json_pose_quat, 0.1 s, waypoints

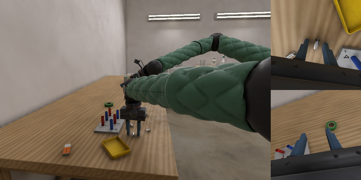R 817 -631 184, 82 -29 -50, -34 -94 0, 50. L 775 -357 14, 0 -1 -100, 97 -26 0, 36. Camera 802 251 371, -6 -97 -25, -100 6 0
{"right": {"position": [0.817, -0.631, 0.184], "rotation": [0.085, 0.852, -0.148, 0.494], "gripper": 0.050}, "left": {"position": [0.775, -0.357, 0.014], "rotation": [0.003, 0.794, 0.608, -0.002], "gripper": 0.036}}

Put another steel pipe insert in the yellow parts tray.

{"right": {"position": [0.817, -0.632, 0.183], "rotation": [0.085, 0.852, -0.149, 0.494]}, "left": {"position": [0.775, -0.357, 0.015], "gripper": 0.000}}
